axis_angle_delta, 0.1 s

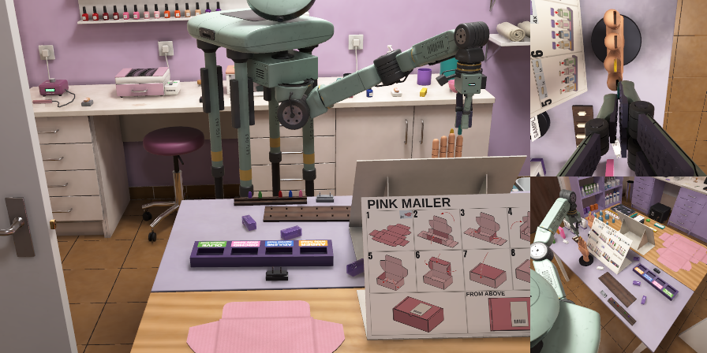R 799 195 279, 0 0 -100, -84 54 0, 1. Base. Camera 1973 -1147 830, -80 47 -38, 52 86 -4

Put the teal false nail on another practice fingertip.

position: 0.1 0.0 -0.4; gripper: 0.0
base: 0.0 0.0 0.0
